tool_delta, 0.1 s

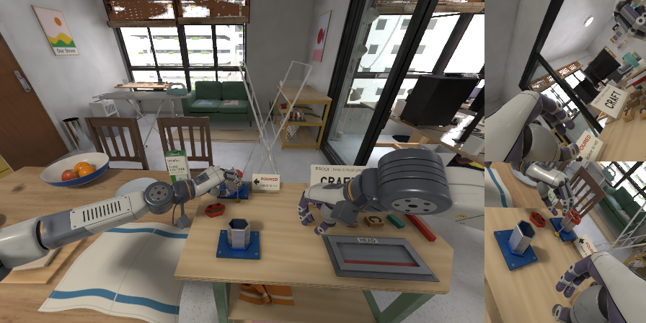R 166 348 278, 0 100 0, -48 0 88, 16, tips 15 31 125, 24 63 126, 7 62 126, -10 40 66, -21 39 59. L -27 380 449, 62 65 43, -59 76 -29, 19, tips 15 -30 125, 24 -63 125, 6 -64 125, -10 -40 66, -22 -39 60. Camera 1369, 0 53 85, 100 0 0

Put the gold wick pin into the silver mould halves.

R500500500500500500499t500500500i501500500m500500500r500500500l500500500 L494498501507500483501t500500500i500500500m501499500r500500500l500500500
